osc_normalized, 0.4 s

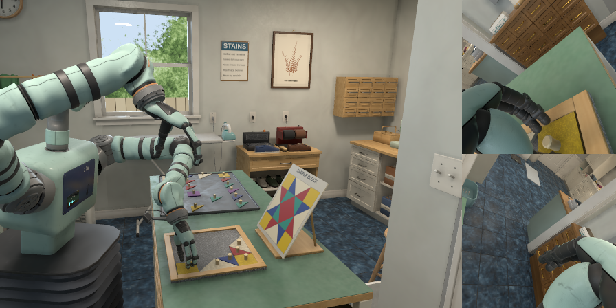R 499 -310 1286, 0 0 -100, 94 -34 0, 81, tips 13 -10 103, 18 89 104, 3 90 105. L 469 -112 926, 7 -3 -100, -68 73 -7, 32, tips 13 -15 104, 20 -60 106, 6 -61 105. Base. Camera 658 -952 1447, -7 97 -23, 100 8 1

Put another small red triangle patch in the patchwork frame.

[0.000, 0.000, 0.000, 0.000, 0.000, 0.000, -1.00, 0.000, 0.000, 0.000, 0.000, 0.000, 0.000, 0.000, 0.000, 0.000, 0.068, 0.236, 0.198, 0.003, -0.001, 0.079, 0.18, -0.005, -0.043, 0.001, 0.000, 0.000, 0.000, 0.000, 0.000, 0.000, 0.000, 0.000, 0.000]
